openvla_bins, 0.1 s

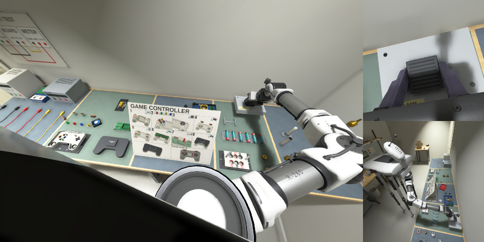R 443 -125 777, 6 7 100, 99 11 -7, 51. Base. Head 21 54. Camera 659, 0 -59 -80

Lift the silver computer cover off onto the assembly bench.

131 134 136 128 128 128 92 128 128 128 128 128
